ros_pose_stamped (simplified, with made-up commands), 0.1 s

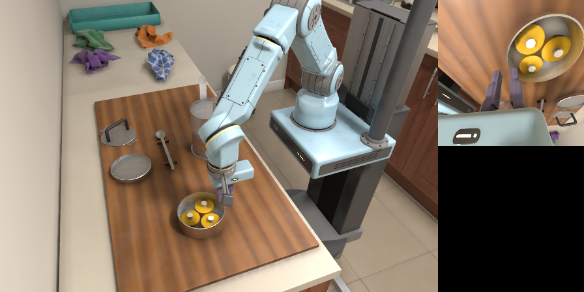R 531 295 926, 0 0 -100, 100 0 0, 16. Base. Camera 730 831 1544, -27 -74 -62, -94 34 0
pose: {position: {x: 0.5310, y: 0.2951, z: 0.9263}, orientation: {x: -0.707, y: -0.707, z: -0.001, w: 0.000}}
gripper: {position: 0.0160}
base: {forward: 0.0000, left: 0.0000, turn_left: 0.000}

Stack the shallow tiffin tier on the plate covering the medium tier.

pose: {position: {x: 0.5312, y: 0.2947, z: 0.9231}, orientation: {x: -0.707, y: -0.707, z: -0.002, w: 0.000}}
base: {forward: 0.0000, left: 0.0001, turn_left: 0.000}
